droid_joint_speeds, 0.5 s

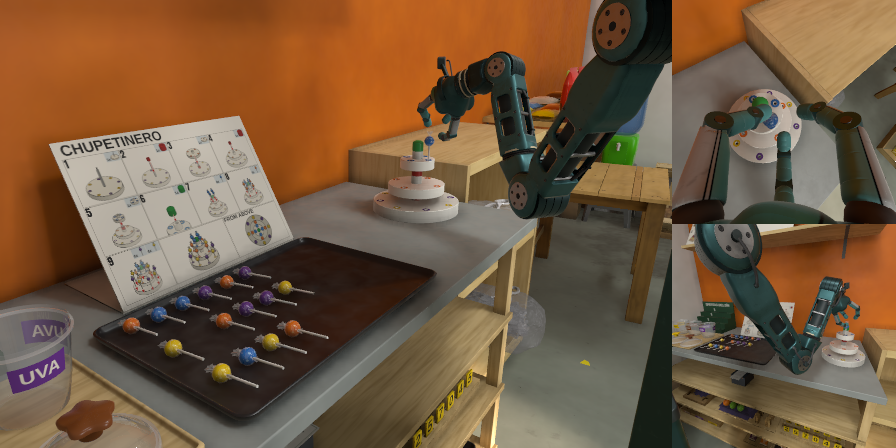R joints 14 25 129 28 -87 121, 590 -97 1047, 68 -30 -67, -61 -75 -27, 35, tips 0 -26 153, 23 13 153, -23 13 153. Torso joints 622. Base. Camera -361 792 1237, 80 -50 -33, -53 -85 -1

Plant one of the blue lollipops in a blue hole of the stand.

[-0.09, 0.71, -0.81, -0.34, -0.57, 1.10, 0.76, 0.000, 0.000, 0.000, 0.000, 0.000, 0.000, 0.000, 0.000, 0.000, 0.000, 0.000, 0.000, 0.000]
